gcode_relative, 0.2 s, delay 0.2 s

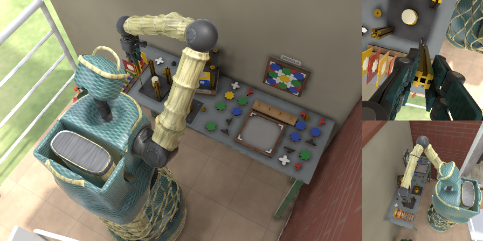R 447 160 288, 0 0 -100, -100 4 0, 19. Base. Camera -401 -694 1678, 40 29 -87, 49 -87 -6

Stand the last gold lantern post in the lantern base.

G91 G1 X0.1 Y-0.2 Z-23.6 A0.0 B0.0 C0.0 S8.5
